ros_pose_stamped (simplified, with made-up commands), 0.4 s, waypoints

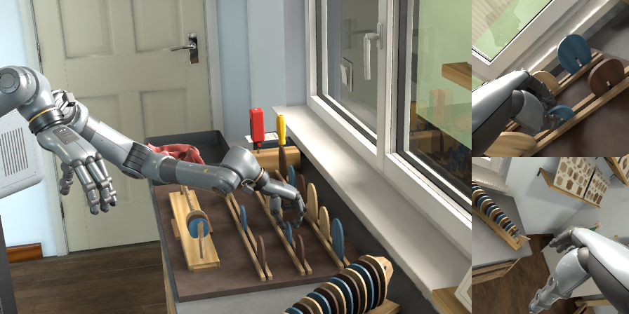R 605 -134 1209, 0 0 -100, 100 0 0, 96, tips 17 -13 122, 29 106 123, 6 107 125, -18 107 121. L 601 529 880, 7 9 -99, -70 -70 -11, 15, tips 16 -32 124, 25 -63 125, 6 -64 124, -13 -40 67. Base. Camera 1607 -946 1727, -58 73 -34, 79 61 -5
right_pose: {position: {x: 0.6049, y: -0.1341, z: 1.2085}, orientation: {x: -0.707, y: -0.707, z: 0.000, w: 0.000}}
right_gripper: {position: 0.0960}
right_thumb: {thumb_x: 0.0168, thumb_y: -0.0127, thumb_z: 0.1219}
right_index: {index_x: 0.0291, index_y: 0.1060, index_z: 0.1235}
right_middle: {middle_x: 0.0056, middle_y: 0.1070, middle_z: 0.1246}
right_ring: {ring_x: -0.0180, ring_y: 0.1068, ring_z: 0.1211}
left_pose: {position: {x: 0.6010, y: 0.5295, z: 0.8799}, orientation: {x: -0.923, y: 0.381, z: -0.015, w: 0.052}}
left_gripper: {position: 0.0152}
left_thumb: {thumb_x: 0.0165, thumb_y: -0.0318, thumb_z: 0.1238}
left_index: {index_x: 0.0250, index_y: -0.0632, index_z: 0.1246}
left_middle: {middle_x: 0.0056, middle_y: -0.0637, middle_z: 0.1242}
left_ring: {ring_x: -0.0131, ring_y: -0.0402, ring_z: 0.0665}
base: {forward: 0.0000, left: 0.0000, turn_left: 0.000}

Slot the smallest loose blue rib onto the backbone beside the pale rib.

right_pose: {position: {x: 0.6047, y: -0.1354, z: 1.2087}, orientation: {x: -0.707, y: -0.707, z: 0.000, w: 0.000}}
left_pose: {position: {x: 0.6013, y: 0.5291, z: 0.8799}, orientation: {x: -0.924, y: 0.378, z: -0.011, w: 0.055}}
left_gripper: {position: 0.0011}
left_thumb: {thumb_x: 0.0165, thumb_y: -0.0399, thumb_z: 0.1239}
left_index: {index_x: 0.0247, index_y: -0.0552, index_z: 0.1246}
left_middle: {middle_x: 0.0056, middle_y: -0.0572, middle_z: 0.1242}
left_ring: {ring_x: -0.0132, ring_y: -0.0402, ring_z: 0.0666}
